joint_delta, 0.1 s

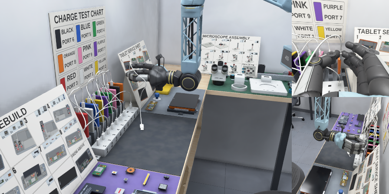R joints 3 62 -10 121 9 -89 100, 801 -182 208, 96 -29 -3, -29 -96 -1, 0, tips 0 -11 173, 30 22 178, 0 12 176, -30 23 178. Torso joints 596. Base. Camera 640 1054 574, 7 -93 -36, -100 -8 1

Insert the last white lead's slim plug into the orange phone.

R497503495472501526501500t500519490i500500500m500468481r500500500 B500500500
